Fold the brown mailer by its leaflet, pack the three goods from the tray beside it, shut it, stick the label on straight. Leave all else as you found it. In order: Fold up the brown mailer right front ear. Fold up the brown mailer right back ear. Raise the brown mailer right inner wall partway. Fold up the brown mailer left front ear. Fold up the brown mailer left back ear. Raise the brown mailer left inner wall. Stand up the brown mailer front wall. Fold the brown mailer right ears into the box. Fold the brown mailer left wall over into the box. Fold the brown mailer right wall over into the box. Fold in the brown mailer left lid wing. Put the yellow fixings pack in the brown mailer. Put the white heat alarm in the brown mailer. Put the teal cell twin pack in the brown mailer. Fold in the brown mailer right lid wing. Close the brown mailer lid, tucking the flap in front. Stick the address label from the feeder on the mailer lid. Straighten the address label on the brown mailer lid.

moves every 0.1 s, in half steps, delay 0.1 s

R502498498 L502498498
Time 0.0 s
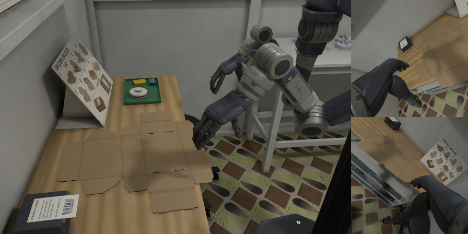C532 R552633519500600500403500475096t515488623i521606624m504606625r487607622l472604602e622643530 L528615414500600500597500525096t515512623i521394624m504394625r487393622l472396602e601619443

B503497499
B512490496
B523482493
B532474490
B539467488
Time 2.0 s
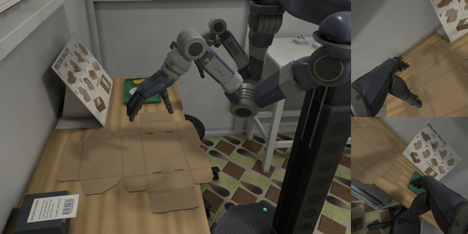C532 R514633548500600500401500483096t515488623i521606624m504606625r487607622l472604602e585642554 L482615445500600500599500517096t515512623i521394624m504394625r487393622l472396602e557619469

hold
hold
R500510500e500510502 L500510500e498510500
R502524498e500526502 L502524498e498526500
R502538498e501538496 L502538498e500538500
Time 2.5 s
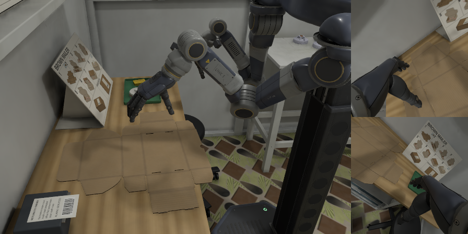C532 R514635548500600500401500483096t515488623i521606624m504606625r487607622l472604602e585643554 L482617445500600500599500517096t515512623i521394624m504394625r487393622l472396602e557620469

R502548498e505544480 L502548498e504546499
R502548498e504544482 L502548498e504544499
R502542498e501542494 L502540498e500542500
R504538499e500540502 L502538498e498540500
R504538499e499540504 L502538498e500540500
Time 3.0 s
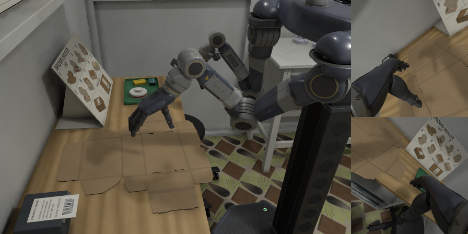C532 R514648548500600500401500483096t515488623i521606624m504606625r487607622l472604602e586655550 L482630445500600500599500517096t515512623i521394624m504394625r487393622l472396602e558631468

R502536498e499540506 L502538498e498540500
R502532498e496536516 L502532498e496536501
R502520498e494528529 L502520498e492526503
hold
hold
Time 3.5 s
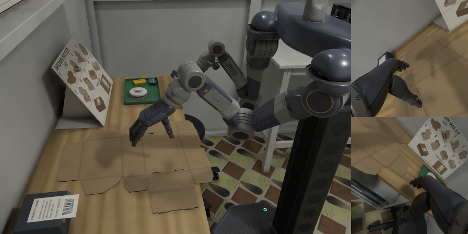C532 R514656548500600500401500483096t515488623i521606624m504606625r487607622l472604602e585665554 L482638445500600500599500517096t515512623i521394624m504394625r487393622l472396602e557641469

hold
hold
hold
hold
R502500500 L500494498502500502500
L495484495503498506500e493500493
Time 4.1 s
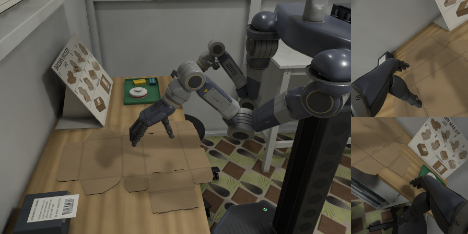C532 R514656548500600500401500483096t515488623i521606624m504606625r487607622l472604602e585665554 L482638445500600500599500517096t515512623i521394624m504394625r487393622l472396602e557642469

L489472494503496510500e486500484
L485458492504496515500e481498479
L481446489507496521500e477496473
L477436491509496525500e474496466
L477428491508496527500e469496458
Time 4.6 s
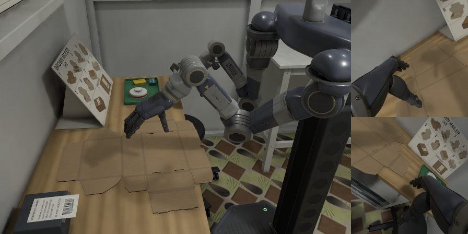C532 R514656548500600500401500483096t515488623i521606624m504606625r487607622l472604602e585665554 L478629444488599503597511520096t515512623i521394624m504394625r487393622l472396602e553641464

L479420489510498528500e466494451
L483416492510498530500e467494443
L489416494508500529500e468494435
L494418497508504529500e471492430
L499424504507506527500e476492422
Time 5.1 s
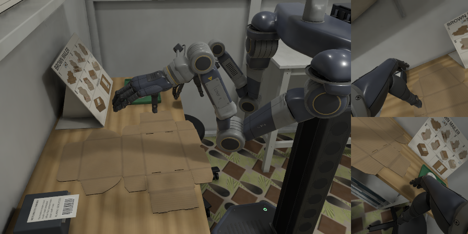C532 R514656548500600500401500483096t515488623i521606624m504606625r487607622l472604602e585665554 L471607442462592510591535524096t515512623i521394624m504394625r487393622l472396602e544639450

L507436509505506523500e479492415
L512452514504508519500e486490411
L514468518502512512500e492490408
L518488518503512506500e500488407
L522508517502512500500e508488406
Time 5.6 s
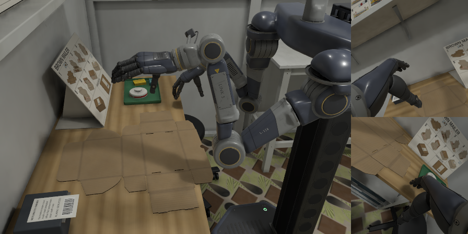C532 R514656548500600500401500483096t515488623i521606624m504606625r487607622l472604602e585665554 L471591446446582517584551519096t515512623i521394624m504394625r487393622l472396602e539636426

L524528515501512494500e514486407
L525546511500510486500e520484410
L527560506500508482500e527484415
L532572500501506478500e535486420
L535578495501504474500e536486428
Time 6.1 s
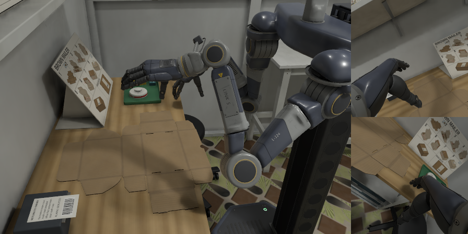C532 R514656548500600500401500483096t515488623i521606624m504606625r487607622l472604602e585665554 L478600450454586522589544511096t515512623i521394624m504394625r487393622l472396602e544632401

L536578489504500470500e537484436
L538578485504498470500e538484442
L539574483504498472500e539486449
L539568483504496472500e534488458
L536558485503494476500e529488467
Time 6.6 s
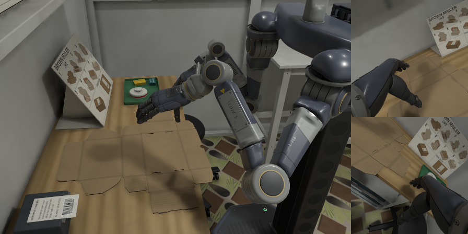C532 R514656548500600500401500483096t515488623i521606624m504606625r487607622l472604602e585665554 L489623447479594525597519512096t515512623i521394624m504394625r487393622l472396602e555629383

L532546486503496480500e526490473
L526534487502496484500e519492480
L519524492502496488500e512494487
L513512496e504494497
L504502499500500498500
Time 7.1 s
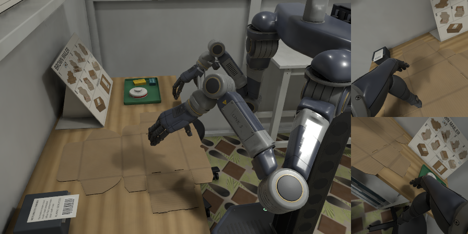C532 R514656548500600500401500483096t515488623i521606624m504606625r487607622l472604602e585665554 L497636444494596527599501517096t515512623i521394624m504394625r487393622l472396602e562626376

L502500500
hold
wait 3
L504498501
hold
hold
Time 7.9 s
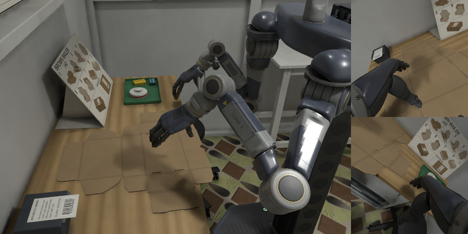C532 R514656548500600500401500483096t515488623i521606624m504606625r487607622l472604602e585665554 L498636444495596527599500517096t515512623i521394624m504394625r487393622l472396602e562626376

hold
Lm500502500
Li498500500m500519499r500511501l500502501
Li496500500m500544485r500542494l502524507
Li495500500m501555462r502563467l506554496
Lm502541456r503551448l507561468
Li498500500m502517469r502523457l505538455
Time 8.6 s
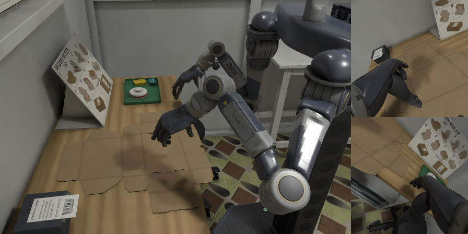C532 R514656548500600500401500483096t515488623i521606624m504606625r487607622l472604602e585665554 L498636444495596527599500517076t515512623i517395624m505448599r488450602l476438605e562626376

Ll501510466
Lm500501494l500499484
Lm500500496r500500498
Rm500498500 Lm500500497r500499496l501500496
Ri498500500m500481499r500489501l500498501 Lr500500498
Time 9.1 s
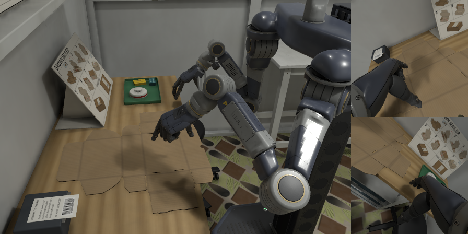C532 R514656548500600500401500483096t515488623i521606624m504606625r487607622l472604602e585665554 L498636444495596527599500517072t515512623i515394624m506456575r490461570l478461561e562626376

Ri496500500m500456485r500458494l502476507 Lr500500498
Ri495500500m502445462r502437467l506446496 Lr500500499
Rm502459456r503450448l507439468
Ri498500500m502483469r502477457l505462455
Rl501489465
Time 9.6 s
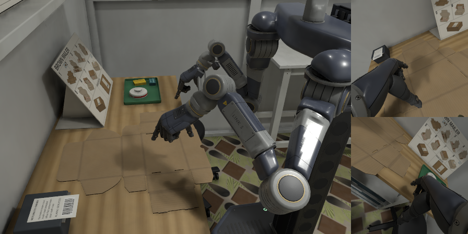C532 R514656548500600500401500483072t515488623i516604624m506545585r490540580l478541586e585665554 L498636444495596527599500517072t515512623i515394624m506456575r490460567l479461559e562626376

Rm500499494l500500486
Rt500501500i500499500m500500496r500501495l500501494 Lt500499500i500501500
R499496490498490502500t500509501i500491501m500500497 L489512507t500491502i500509502
R497492477495476505500t500513501i500489501 L470534516t500488501i500512501
R494488471495470507500t500514499i500485495 L459546523502500498500t500487501i500508501
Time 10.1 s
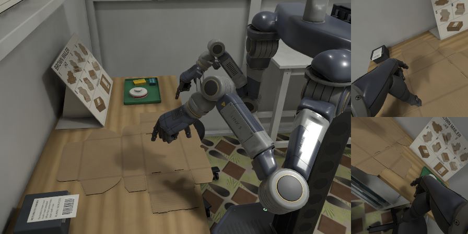C532 R514655546499600499403499477063t515493624i516599625m506544575r490540567l478539560e585665555 L495638445495596527599500517064t515507624i515400625m506456575r490460567l479461559e562627376

R492488469495468509500t500512493i500486489 L456548524t500496500i500505500
R494488467493466509500t500510490i500493493 L469536518t500499500i500501500
R494488467493466509500t500504494i500496493 L489514507t500493501i500510501m500500499r500499498
R494486467495466509500t500503493 Lt500497500i500503500r500500499
R494488467495468507500t500503499i500497499m500500499r500500499l501500499 Lt500492500i500509500m500500499r500500498l500500499
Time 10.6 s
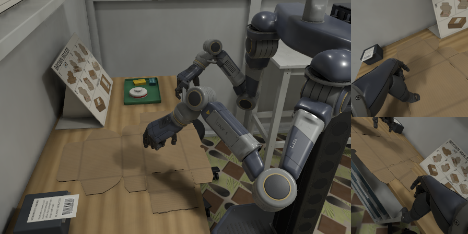C532 R511652537493599492415489448038t515510616i516582615m506544575r490540566l478539560e583664559 L487647449496596528599499517047t515496625i516412626m506456574r490460566l479461559e559631381

R494488469493468507500t500507498i500494499m500500497r500500497l501500497 Lt500502499i500497499m500500501r500500501l500500501
R494488469493466509500t499501498i499500499m500499500r500499500l501500500 L502500500m500500501l500500501
R492488469493466509500m500500501r500500501l500500501 Lr500500501
R492488467493468507500t500497499e482486528
R494488467493468507500e480486528
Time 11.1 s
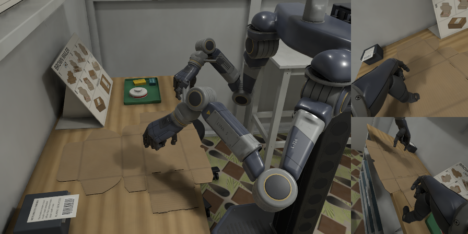C532 R509649528489598483437480425034t515513612i515581613m506543574r490540566l479539560e579662565 L487647449496596528599499517049t515497624i516410625m506456575r490460567l479461560e559631381

R494488469495468509500
R492488469495466509500
R492488469493466509500
R492488467493468507500
R492488467493468507500
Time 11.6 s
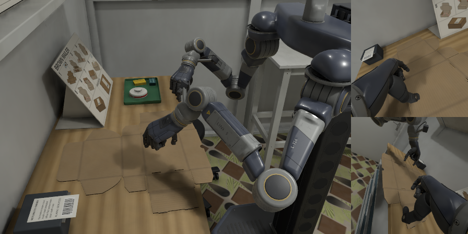C532 R507646519488596475463472411036t515512612i515581613m506544574r490540566l479539560e571657572 L487647449496596528599499517049t515497624i515410625m506456575r490460567l479461560e559631381

R492488469493468509500
R494488469495468509500
R497492475495476505500
R499496490498490502500
hold
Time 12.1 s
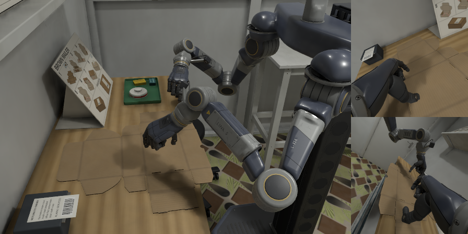C532 R504643510491594466493466406036t515512612i515581613m506544574r490540566l479539560e561653574 L487647449496596528599499517049t515497624i515410625m506456575r490460567l479461560e559631381

R502498500500500502500
hold
R502500500
R504514501 L502516500502500500500e508506497
R504538501 L504544501e520520501
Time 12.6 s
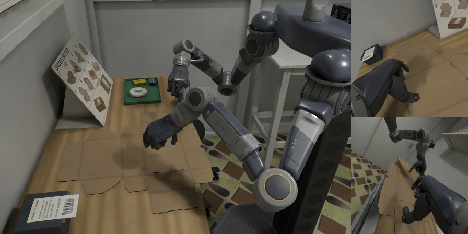C532 R504643510490594466493466406036t515512612i515581613m506544574r490540566l479539560e561653574 L487648449496596529599499517049t515497624i516410625m506456575r490460567l479461560e559631381

R504550501 L504562501e528532504
R506552501 L504566501e527534508
R504538501 L504554501e523528507
R502516500 L504534501e515518506
R502502500 L502524500e510510503
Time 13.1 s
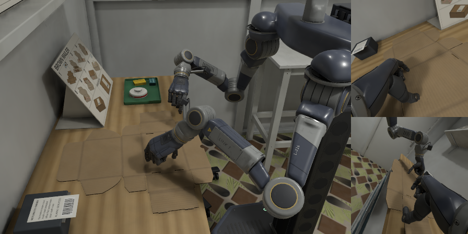C532 R505655510490594466493465406036t515512612i515581613m506544574r490540566l479539560e569659568 L488663449496596529599499517049t515497624i516410625m506456575r490460567l479461560e566638382

L502524500
L504522501i499499500
hold
Lt498499501
hold
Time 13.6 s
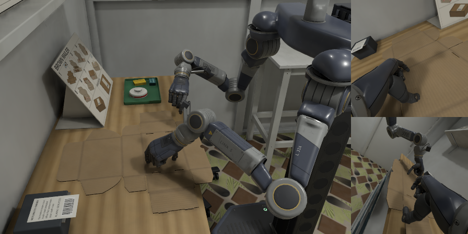C532 R505655510490594466493466406036t515512612i515581613m506544574r490540566l479539560e569659568 L488664449495595530599500517049t516497624i516410625m506456575r490460567l479461560e567639383

Li498499501
R500516500497504504500
R500542498495510509500 Lt498499500i498498500
R501548496495510509500e551528448 L504524501i499499500
R501538494 Lt499494500i500506500m500500498r500500498l500500499
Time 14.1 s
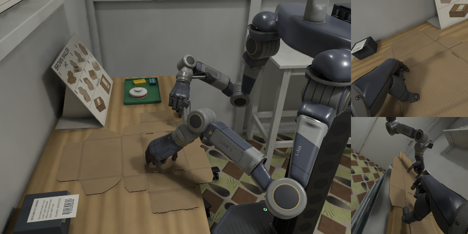C532 R505661510485592464491462408036t515512612i515581613m506544574r490540566l479539560e574662563 L488664449495595530599500517049t516497625i515411626m506456575r490460567l479461560e567639382

R500524488 Lt500488500i501512500m500500497r500500497l501500497
R503510478 Lm500500497r500500497
R505496480 Lt499490500i500509500m500500497r500500497l501499497
R502486488 Lt499492500i499506500m500500497r500500497l501500497
R502474488502494500500 Lt499494500i499504500m500500497r500500497l500500498
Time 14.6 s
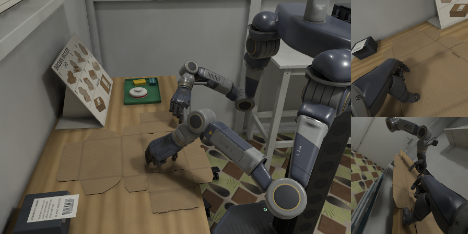C532 R505664507483592465490463408038t514510612i515581613m506544574r490540566l479539560e578665557 L488664449495595529599500517049t516497624i516412626m506456571r490460563l479460556e567640383

R504464482506486497500t501503499 Lt499496500i499502500m500500497r500499498l500499498
R507462475509482495500t501504499 Lm500500499l500499500
R510464469507482495500t502505498 Lt499497501i499501500m500500501r500499501l500500501
R511468461506482497500 Lt500498501m500500502l500501502
R512476457508480497500t502506498 Li500500501m500500503r500500502l500501502
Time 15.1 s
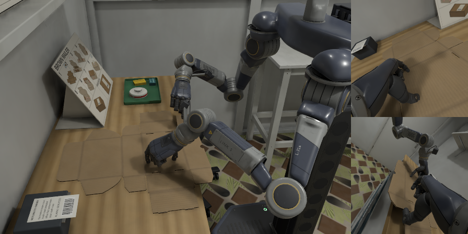C532 R507655503490595470502470405038t514510612i515581613m506544574r490540566l479539560e566659568 L488664449495595529599500517049t515498624i515411625m506456569r490459561l479460555e567640383

R512484453509480495500t502505499 Lr500500502
R513490451507482495500 Lm500500502r500500502l500500502
R513498449504486497500t503501501 Li499499499
R511506447500492498500t503499502e477492491 Lt499495500i499504499l501500500
R511512449494496497500t504497503 Lt499492500i499506500m500500497r500500498l501499498
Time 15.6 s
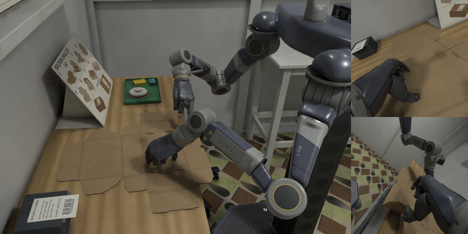C532 R510651492496597476516477404031t514517609i515581613m506544574r490540566l479539560e551651570 L488664449495595530599500517049t516497624i516411626m506456572r490459564l478461558e567640382

R510516455490498497500t504495504 Lt499494500i499505500r500500497
R509524459484500496500t503493504 Lt499495500i499503500m500500497l500500498
R507530465480500497500t501496502 Lt499496500i499502500m500500499
R504538472480500497500 Lt499497501i499501501m500500501
R503542476480500497500t499498500 Lm500500502r500500501l500500501
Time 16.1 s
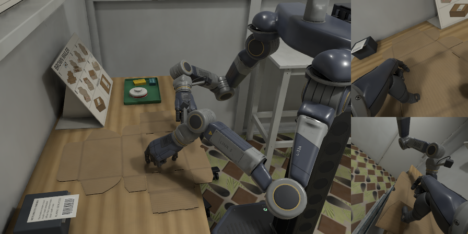C532 R513657480499594465517465408036t518511613i515581613m506544574r490540566l479539560e554655565 L488664449495595530599500517049t516498624i516411625m506456568r490459561l479460555e567639382

R502532484486500498500t499499500 Li499500500m500500502r500500502l500500502
R501514494t498500499 Lt499498500m500500502
Lr500500502
Rt498501500 Li499500500m500500502l501500501
Lt499499500
R499482508506500501500
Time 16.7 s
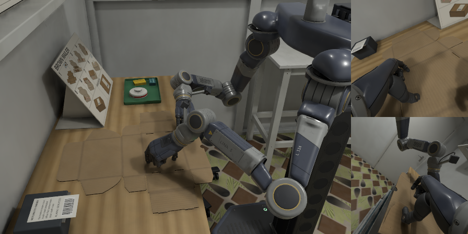C532 R513662477500591457516458411037t516511612i515581613m506544574r490540566l479539560e561660560 L488664449495595530599500517049t516497624i516411625m506456572r490459564l479460557e567639383

R497452524518500502500t499500500 Lr500500501l500500501
R493438541524500503500 Li499499500
R491442553524500503500e441448547
R490456563522500503500 Lm500500501
R487468571518500502500
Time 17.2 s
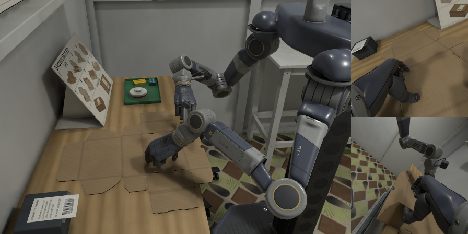C532 R512650486498596472517473405036t515512612i515581613m506544574r490540566l479539560e550651568 L488664449495595530599500517049t516498624i516411625m506456572r490459565l479460558e567639383

R477478568506506501500
R460486557492518501500
R451492550486524500500
R446494545482526498500
R437498532484522498500
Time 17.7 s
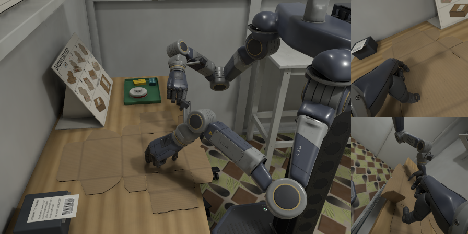C532 R503645503494596474506474404036t515512612i515581613m506544574r490540566l479539560e551648575 L488664449495595530599500517049t516498624i516411625m506456573r490459565l479460558e567639382

R427508517490516501500e488492502
R417518501496508501500e466480500
R411522490e450474493
R407524484500502500500e441470486
R405526483e440468480
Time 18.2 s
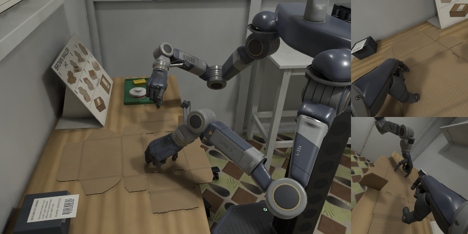C532 R481647507491594466494466406036t515512612i515581613m506544574r490540566l479539560e545645574 L488664449495595529599500517049t516498624i516411625m506456573r490459565l479460558e567639382

R405526483500500502500e439464474
R408526482e440462468
R427536484499504506500e463482471
R457550490496510512500e502516482
R483554494494510511500e522532489
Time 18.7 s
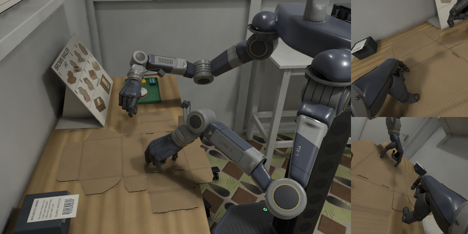C532 R457655502490593466493465407036t515512612i515581613m506544574r490540566l479539560e530637567 L488664449495595530599500517049t516498624i516412625m506456573r490459565l479460558e567639383

R497546494497506508500
R502530486
R505512476
R505496480
R502486488t501500500
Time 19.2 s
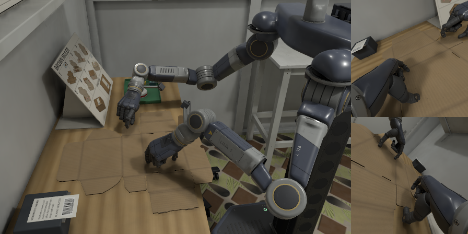C532 R455665499483592464490462408036t514512612i515581613m506544574r490540566l479539560e534642564 L488664449495595529599500517049t516498624i516411625m506456573r490459565l479460558e567640382

R504472488502494498500
R506464483506486497500t502502499
R507462475509482495500t502503499
R510464467509482495500
R513470461509482495500t502504499
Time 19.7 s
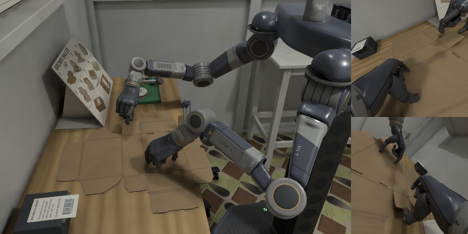C532 R455658496487594468497467406038t514510612i515581613m506544574r490540566l479539560e528637563 L488664449495595529599500517049t516498624i516411625m506456573r490459565l479460558e567639382

R514476457509480495500
R514484453509480495500t503504499
R514492451509482495500e473470474
R514502451506486497500t503501500
R513508449502492498500t504499501
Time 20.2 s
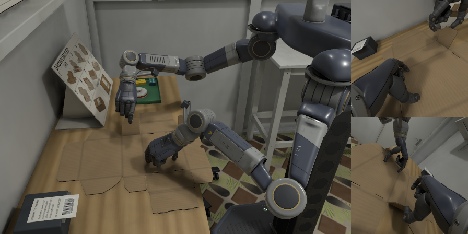C532 R459650487495597475513476404033t514514610i515581613m506544574r490540566l479539560e519627557 L488664449495595529599500517049t516498624i516411625m506456573r490459565l479460558e567639382

R513514451496496497500t504498503
R510520455490498497500t504497503
R509528461484500496500t504495503
R509536465480500495500t503493503
R506538471480500495500
